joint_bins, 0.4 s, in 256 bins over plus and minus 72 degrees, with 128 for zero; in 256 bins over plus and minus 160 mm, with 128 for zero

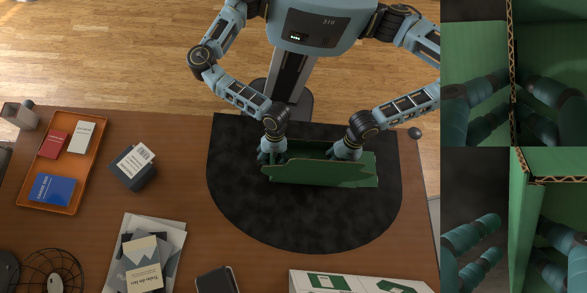R joints 80 26 -80 93 -111 81 145, 541 -34 44, 29 15 -95, -21 97 9, 22, tips 19 -19 131, 19 19 131, -19 18 131, -19 -19 131. L joints 116 46 -125 112 -95 63 -19, 499 194 28, 28 3 -96, 10 -99 0, 0, tips 19 5 130, 19 -7 130, -19 -8 126, -19 6 127. Torso joints 586. Base. Camera 859 -129 980, -33 -10 -94, -24 97 -2

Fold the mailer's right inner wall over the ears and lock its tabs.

128 128 128 128 127 129 129 27 128 132 128 128 124 128 128 124 128 128 132 128 128 128 128 128 128 128 128 0 128 128 128 128 128 128 128 128 128 128 128 128 128 128 128 128
